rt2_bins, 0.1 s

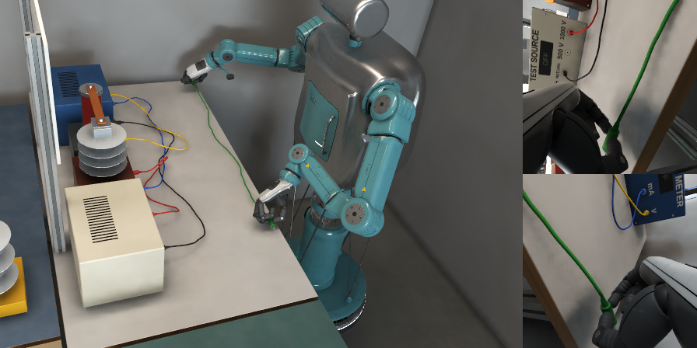R 344 -635 30, 3 -53 -85, 100 6 0, 2, tips 18 34 105, 18 58 107, 6 43 69. L 358 205 18, 5 53 -85, -99 10 0, 2, tips 18 -34 106, 18 -57 108, 6 -43 70. Base. Camera 1000 1283 1158, -38 -70 -61, -91 39 13

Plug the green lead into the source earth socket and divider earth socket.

0 136 141 135 128 129 142 255 128 128 128 128 128 128 128 128 127 133 129 135 128 128 114 255 128 128 128 128 128 128 128 128 127 128 128 128
